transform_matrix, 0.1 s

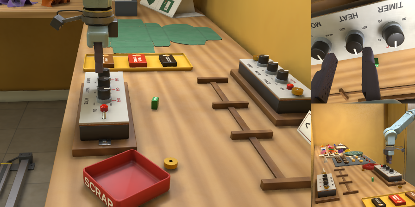R 551 47 123, 0 0 -100, 1 100 0, 36. Camera 571 -777 398, 12 90 -42, 99 -12 3
matrix: -1.000 0.007 -0.004 0.551 0.007 1.000 0.004 0.047 0.005 0.004 -1.000 0.123; gripper: 0.036

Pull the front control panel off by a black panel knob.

matrix: -1.000 0.007 0.003 0.554 0.007 1.000 0.001 0.048 -0.003 0.001 -1.000 0.119
